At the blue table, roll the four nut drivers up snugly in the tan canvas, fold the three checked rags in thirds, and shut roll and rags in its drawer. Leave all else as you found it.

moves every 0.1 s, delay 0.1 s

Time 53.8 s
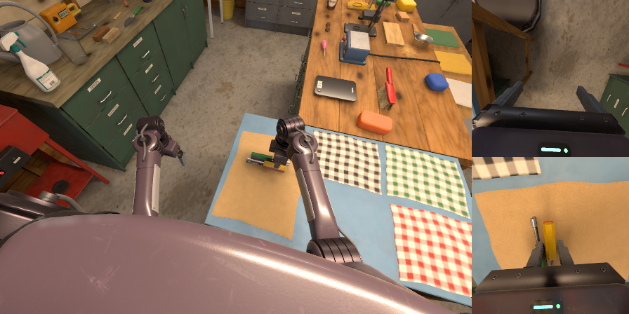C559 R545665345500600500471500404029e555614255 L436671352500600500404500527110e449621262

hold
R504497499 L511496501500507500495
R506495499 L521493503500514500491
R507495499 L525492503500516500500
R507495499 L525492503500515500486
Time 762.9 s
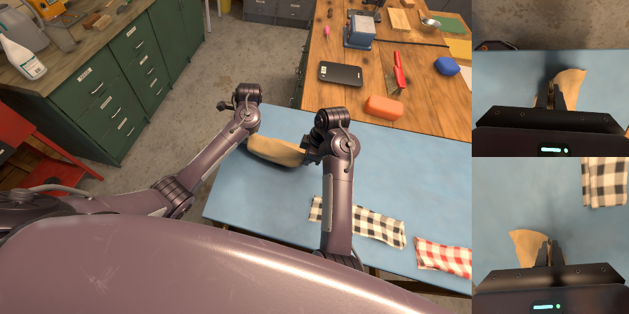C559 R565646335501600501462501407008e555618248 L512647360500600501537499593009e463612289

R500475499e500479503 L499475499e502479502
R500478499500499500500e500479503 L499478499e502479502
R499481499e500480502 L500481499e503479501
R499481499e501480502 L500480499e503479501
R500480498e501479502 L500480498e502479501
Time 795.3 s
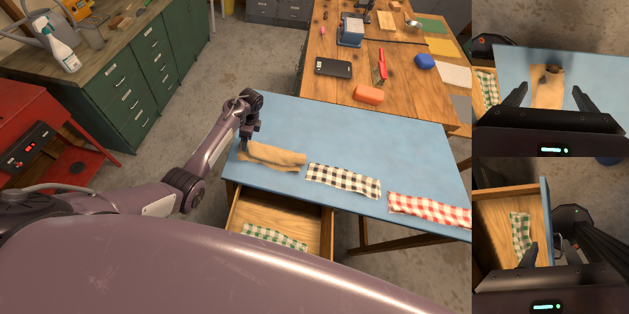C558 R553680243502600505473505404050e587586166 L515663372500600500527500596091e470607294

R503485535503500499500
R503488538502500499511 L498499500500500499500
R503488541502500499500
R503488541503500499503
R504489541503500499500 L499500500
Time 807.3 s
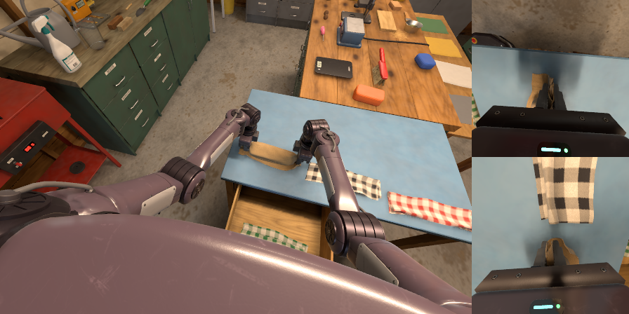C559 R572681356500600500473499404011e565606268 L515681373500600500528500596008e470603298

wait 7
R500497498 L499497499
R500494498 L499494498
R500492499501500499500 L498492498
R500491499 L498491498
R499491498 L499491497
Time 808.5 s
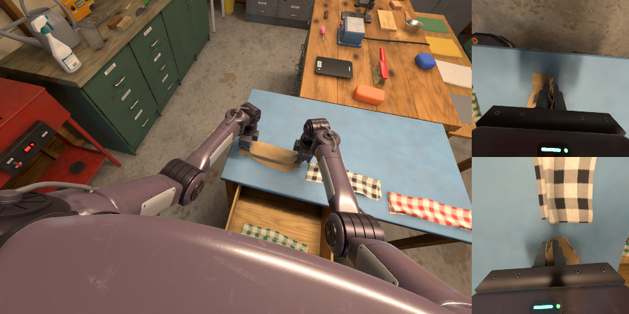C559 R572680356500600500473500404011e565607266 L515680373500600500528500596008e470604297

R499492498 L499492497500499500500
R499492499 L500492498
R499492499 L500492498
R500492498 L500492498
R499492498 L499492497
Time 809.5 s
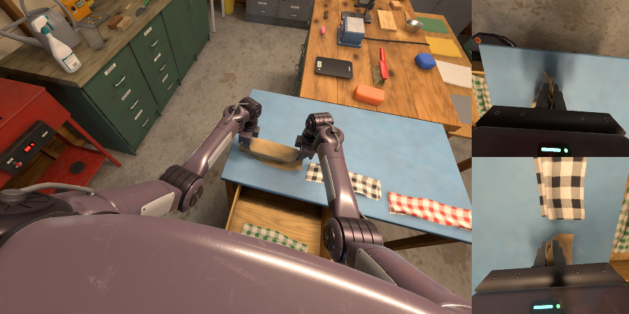C559 R572672355501600500473500404011e564608264 L515672371500600500527500596008e469606294

R498491493501500500500 L498491492
R497491491 L497491491
R497491491 L497491491
R497492491 L497493490501500500500
R497493490501500500500 L497494490
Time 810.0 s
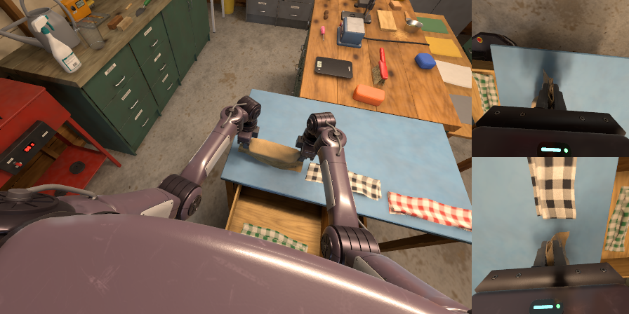C559 R570668351501600501473501404011e563611260 L514668368500600501527499596008e468610289

R497494489 L497494489
R497495488 L497494488
R496496487501500500500 L496495487501500500500
R496496487 L496496487
R496497487 L496498487
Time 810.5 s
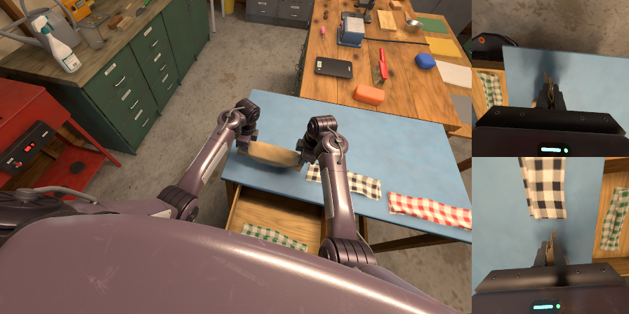C559 R569665347501600502473502404011e561614254 L513665363500600502527498596008e466613283

R496498487501500499500 L496498487
R496499487 L496498487501500499500
R496498487 L497498486
R496498486 L496498486
R496498486501500500500 L496498487501501500500
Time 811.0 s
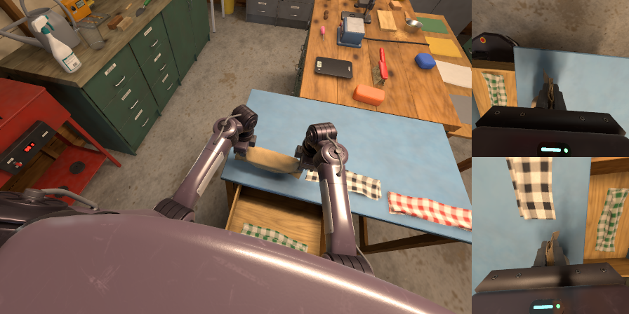C559 R567665339502600504473504404011e560617247 L511664355501600504527496596008e464617276

R496498487 L496499487
R497498488 L496499487501500500500
R498499492 L498498492
hold
hold
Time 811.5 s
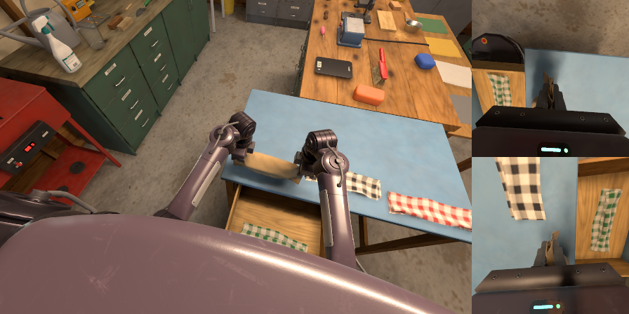C559 R565664333502600505473505404011e559619241 L509664350501600505527494596008e461619271

R500499500501500500500
hold
hold
hold
hold
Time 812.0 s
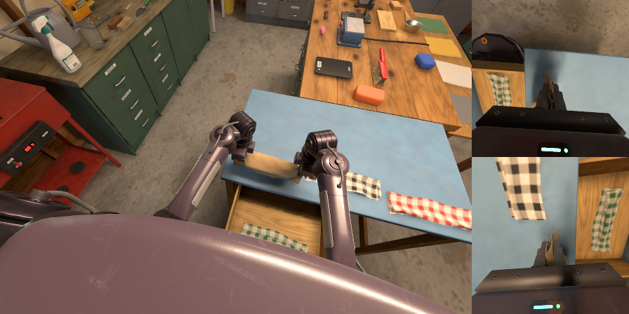C559 R565664333502600505473506404011e559619240 L509664350501600505527495596008e461619271

hold
B500499500
B500498500
B500498500
L500499498 B500498500
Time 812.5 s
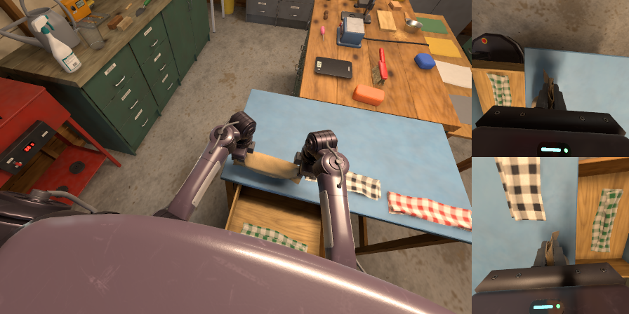C559 R565664333502600505473506404011e559619240 L509664350501600505527495596008e461619271

B500497500
B500496500
B500496500
B499497500
B499496500
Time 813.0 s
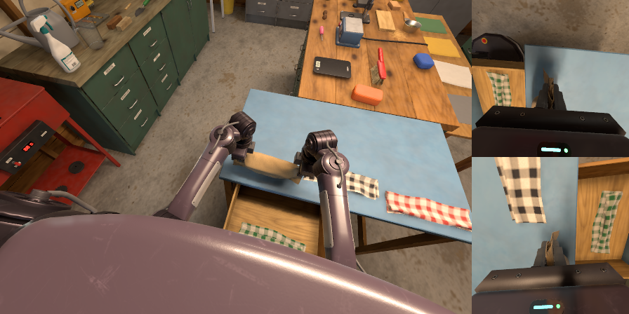C559 R565664333502600505473506404011e559619241 L509664350501600505527495596008e461619271

B500496500
B500496500
B500495500
B500495500
B500495500
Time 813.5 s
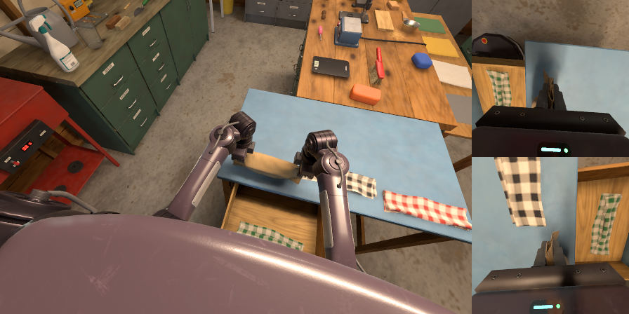C559 R565664333502600505473506404011e559619241 L509664350501600505527495596008e461619271

B500495500
B500495501
B499495501
B499494500
B500494500
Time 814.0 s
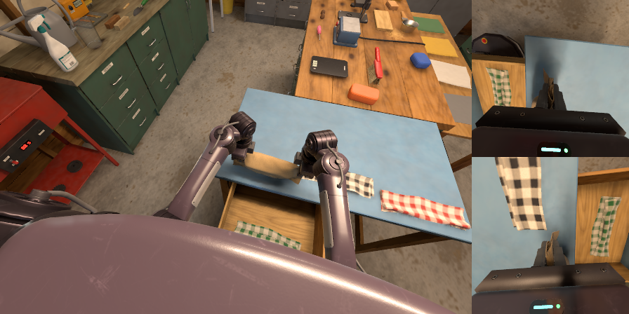C559 R565664333502600505473506404011e559619241 L509664349501600505527495596008e461619271

B500495500
R500499499 B500495500
B500495500
B500496500
B500496500
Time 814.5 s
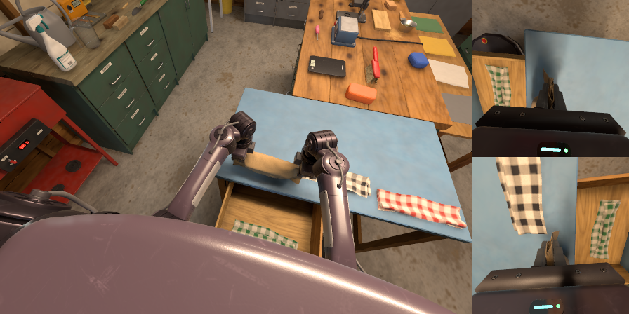C559 R565664333502600505473506404011e559619241 L509664350501600505527495596008e461619271

B500496500
B499496500
B499496500
B500496500
B500497500
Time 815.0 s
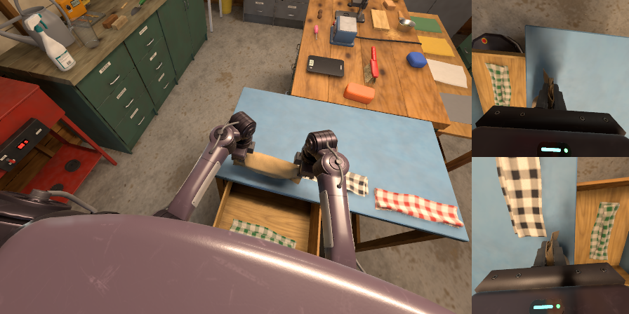C559 R565664333502600505473506404011e559619241 L509664350501600505527495596008e461619271

B500497500
hold
B500498500
hold
hold
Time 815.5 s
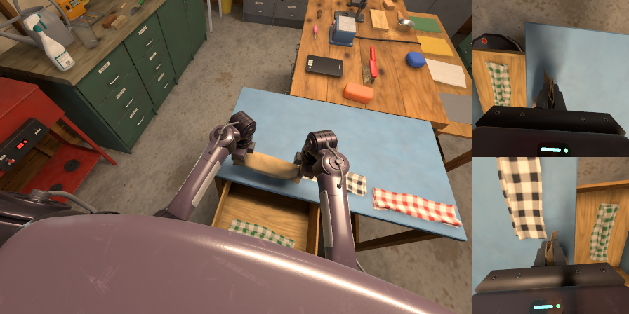C559 R565664333502600505473506404011e559619240 L509664350501600505527495596008e461619271

B500499500
B500498500
B500491501
B499480501
B499474500
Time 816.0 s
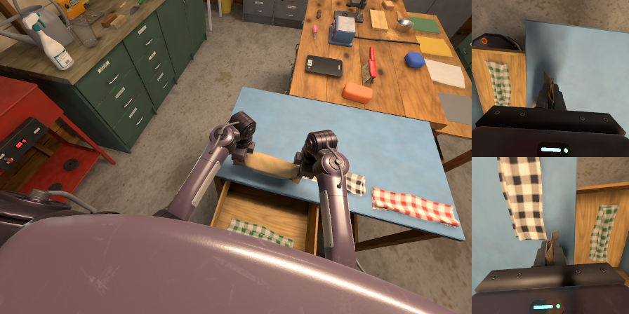C559 R566664333503600505473506404011e560619240 L510664349502600505527495596008e462619270

B499480500
hold
hold
hold
hold
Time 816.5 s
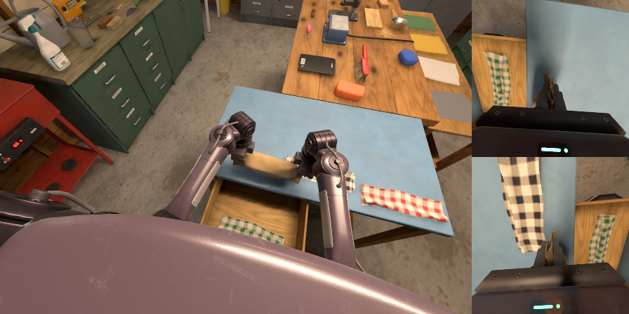C558 R564664334502600506473506404011e557619241 L508664350501600505527495596008e459619271

hold
hold
hold
hold
hold
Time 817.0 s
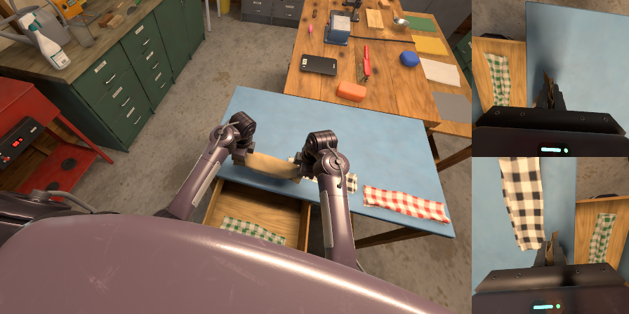C559 R565664333502600505473506404011e558619241 L509664350501600505527495596008e460619271

hold
R497499493 L497499493501500500500
R497499487501500499500 L497499487502500500500
R496499484502500499500 L496499485
R496498485502500499500 L496498485502500500500
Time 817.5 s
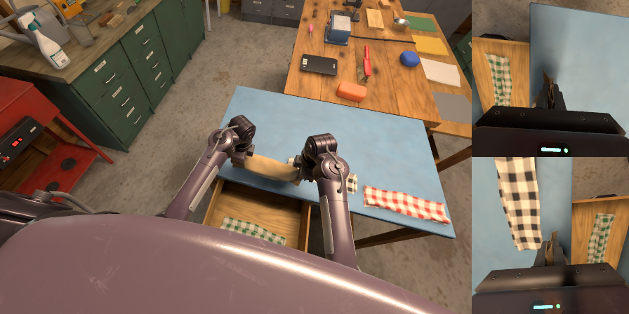C559 R564664330503600506473507404011e559620237 L508664346501600507527493596008e459619268

R496499486 L496499486502500500500
R496499487501500499500 L496500487502500500500
R495500487502500499500 L496500487
R496500487 L496499486502500500500
R496500486501501499500 L497500486
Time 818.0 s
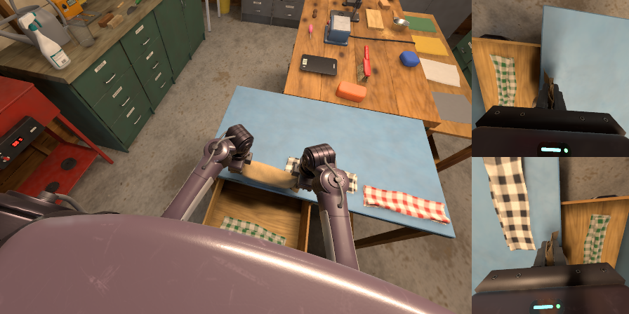C559 R562665323505599509473510404011e560621229 L506665339501600510527490596008e454621262

R495499486502500499500 L497500486502500500500
R496500487502500499500 L496500487
R496501486 L496501486502500499500
R496502487501500499500 L497502487
R496502487502500499500 L496503487502501500500
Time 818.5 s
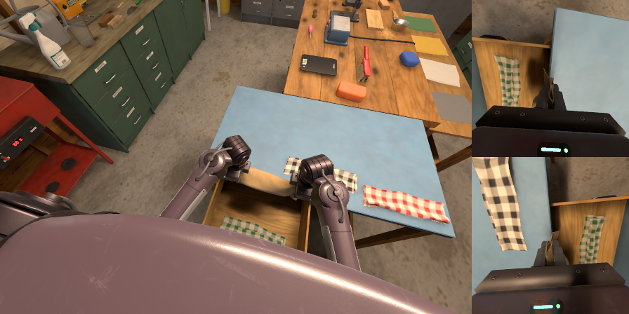C559 R560665316507599511472513405011e562621221 L504665332501599514527487595008e448621256

R495503487502500499500 L496503486
R496503487 L496503486502500501500
R496503487501500499500 L497503487
R496504487502501499500 L497504487502500500500
R496505487502500499500 L497505488502500500500
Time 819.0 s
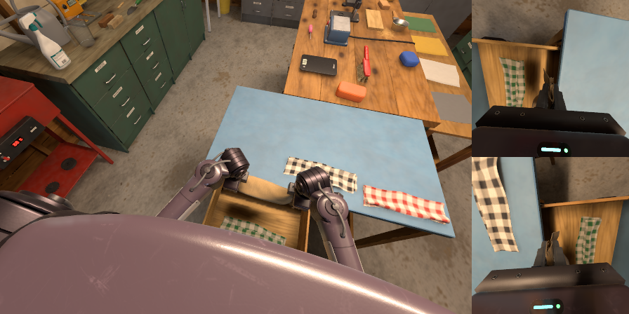C558 R558668309510599514472516405011e567620213 L502668326500599517528484595008e440621253

R496505488501500499500 L496505487502500500500
R496505488501500498500 L497505487502500500500
R496505488 L497505488502500500500
R497507488502500499500 L497506489502499500500
R497508489502501499500 L497508489502499500500
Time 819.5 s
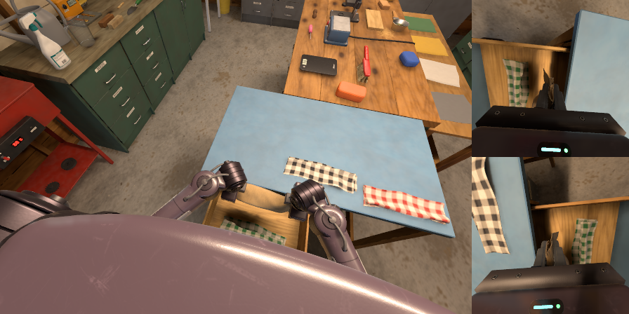C558 R556671303512598517473519406011e575618208 L500671319499598521527480594008e430619253

R497508490502500499500 L497509490502500500500
R497509491501500499500 L497509491502500500500
R497510492501500499500 L498510492502500501500
R497511493501500499500 L498511493
R498512494 L499512494
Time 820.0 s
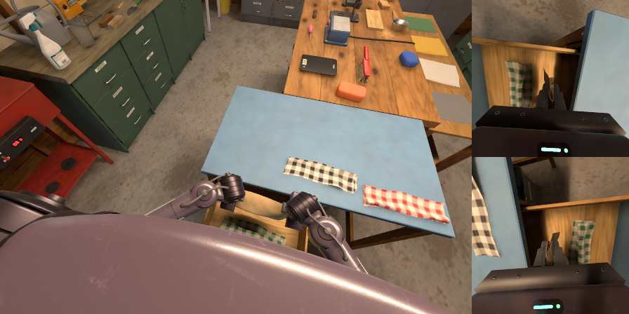C558 R555677298515597519473523406011e584615206 L499677315497597524527477594008e422616258

R499512495 L499512495
R498512496500500500500 L499512496
R498512497500500499500 L500512497
R499512498 L500513497500500501500
R500513499 L500512498
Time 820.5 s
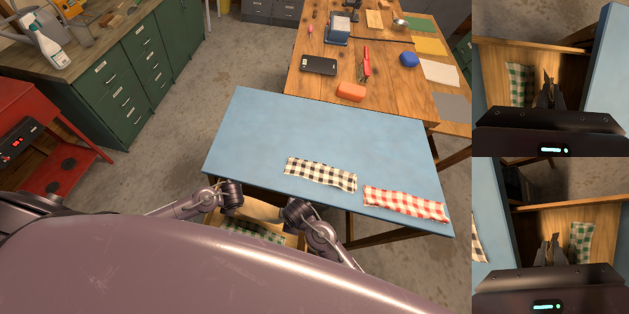C558 R555684296516597519473523406011e588614208 L498685313497597524527478594008e420615261

R499513499500501500500 L500512499
R499512499 L500513498501500500500
R499512499500500499500 L500513498
R498513498 L500513499
R499513499 L500512499500500500500
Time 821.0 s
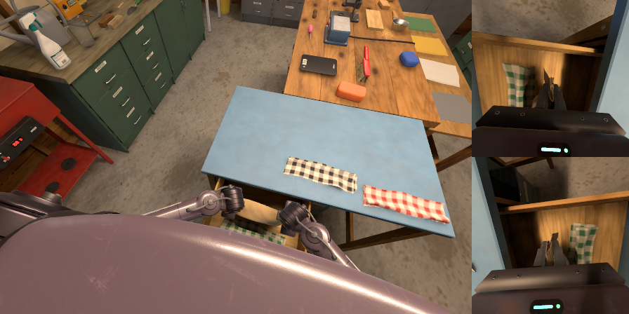C558 R554692296518597518473522406011e589614211 L498692312496597525527477594008e420614265

R499513499 L500512499
R499512499500500500500 L500512498500500501500
R500511499 L500512499
R500510500 L501510500
R499509500 L500509499
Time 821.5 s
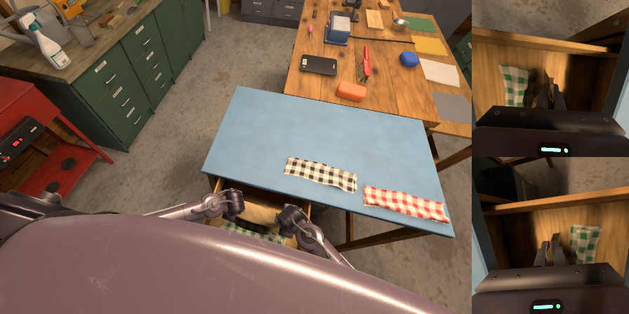C558 R554700296518597518473522406011e588614213 L498700313494597524527478594008e422615267

R499509500 L500508499
R499509499 L501508500
R499508500 L500508500
R500507501 L500508500
R500504500
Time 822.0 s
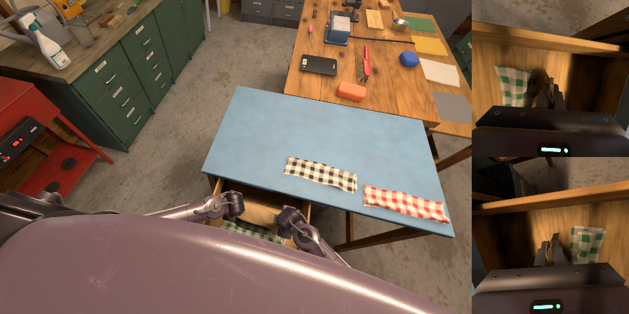C558 R554705296518597518473522406011e587615215 L498705313494597524527478594008e424615269

L501500499
hold
hold
hold
R500501502 L500502502501500499500
R501504505501500500500 L501504504
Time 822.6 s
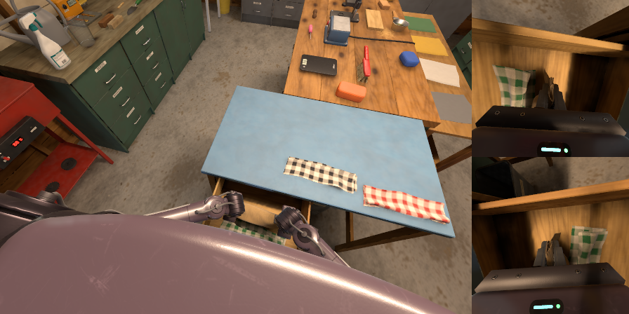C558 R555706296518597518473522406011e587615216 L498706313495597524527478594008e425616269

R501505507 L502505505501500500500
R501505506501500499500 L502505506
R501505505 L502505506501500500500
R501505505501500500500 L502504505501500499500
R501504505 L502504504
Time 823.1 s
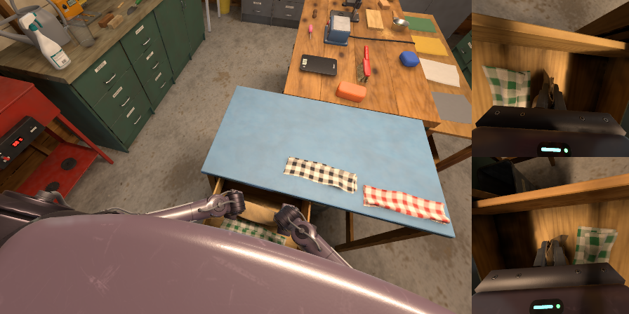C559 R555709300519596519473524407011e586616219 L499709316494596526527477593008e427616271

R501503506501500500500 L502504505501500499500
R501504506 L502503505
R501504505501500500500 L502503505501500500500
R501504504 L502504505
R500504505502500500500 L501504504501500500500
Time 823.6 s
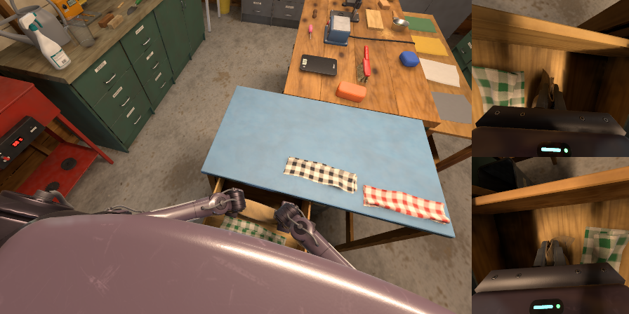C559 R557712303519596520473525407011e584617222 L500712319495596527527475593008e430616272

R501503504 L501504503
R501503502 L501504503501501499500
R500503501 L501503502
R499503501 L500503501
R499503501 L500503500
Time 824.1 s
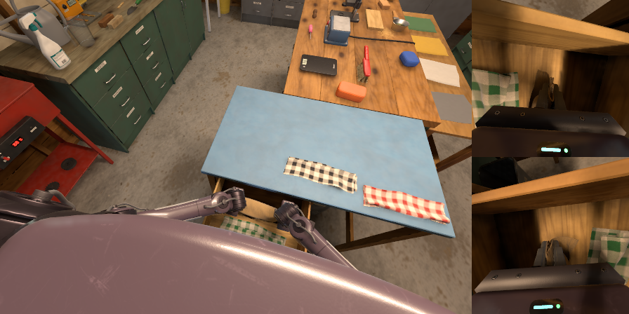C559 R557715305519596521473526407011e584617224 L501715322496596528527474593008e432617273

R500503500 L501503500
R500503500 L501503500
R499503500 L500503500
R499502500
hold
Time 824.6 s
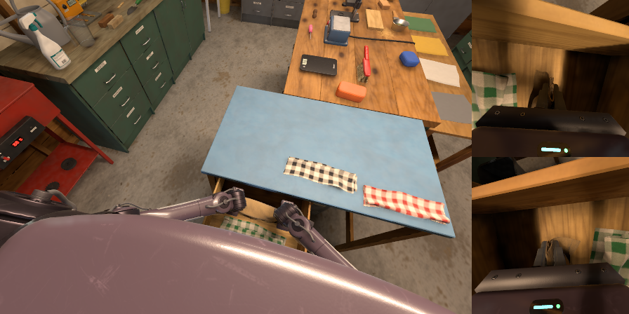C559 R557717306519596521473526407010e582617225 L501717322496596528527474593008e434617274

R500499499
hold
hold
R500500499500500500510 L500499499500500500508
R500500499500500500506
hold
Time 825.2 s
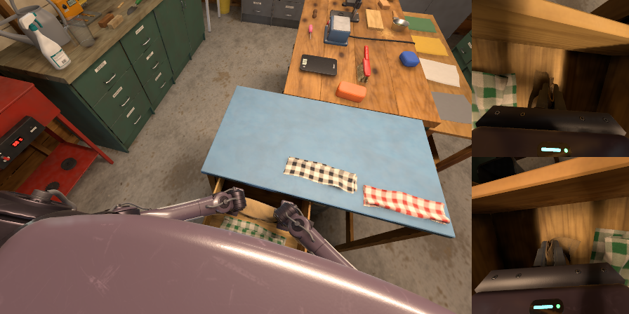C559 R557717306519596521473526407010e582617225 L501717322496596528527474593008e434617274

hold
hold
R500499500500500500497
hold
hold
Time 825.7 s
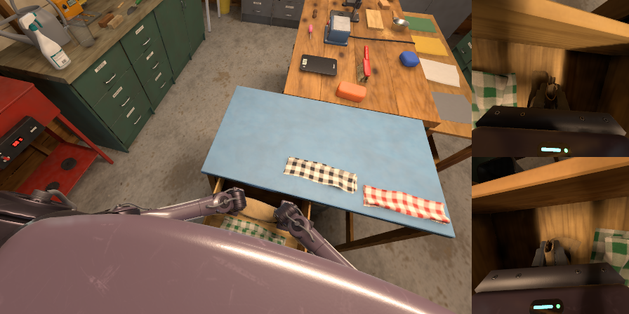C558 R557717306519596521473526407015e582617225 L501717322496596528527474593016e434617274

R500499499500500499509 L500500499501500500508
L500499499
hold
hold
R499499499500500500510 L499499499500500500510
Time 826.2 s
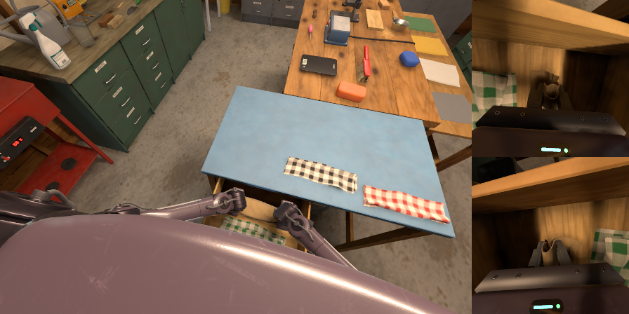C558 R557717306520596521473526407024e582617226 L501717322496596529527474593024e434617274

R499498499
R499498499500500500512 L500498500500500500512
R500498499
R500498499500500500512 L500498499500500500512
R500498499 L500497499
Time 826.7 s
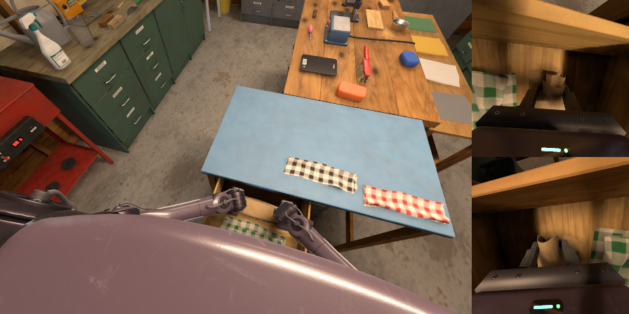C558 R557717306519596521473526407046e582617226 L501717322496596528527474593046e434617274

R500498499500500500508 L500497499500499500508
R500498499
R500498499 L500499499500500500500
hold
hold
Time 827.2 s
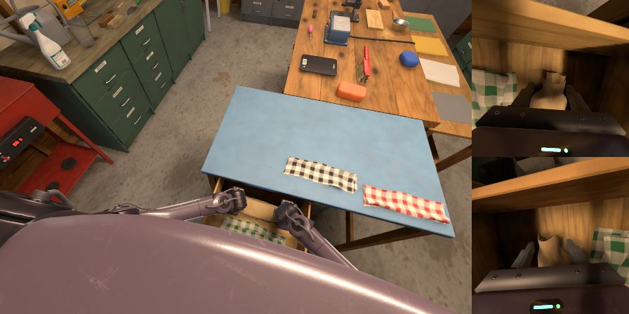C558 R557716306519596521473526407066e583617225 L501716322496596528527474593066e433617274

L499499499
hold
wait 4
R500499500 L501500500
hold
hold
